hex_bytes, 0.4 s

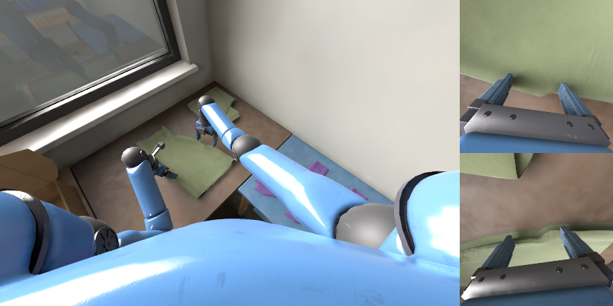R -129 703 481, -11 97 -23, 89 -1 -45, 94. L -309 698 300, 13 97 19, 82 0 -57, 94. Base. Camera 734, 0 87 50, 100 0 0

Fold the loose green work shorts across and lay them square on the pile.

81B7FF86780080080000B7E97F9868800800800000800800800
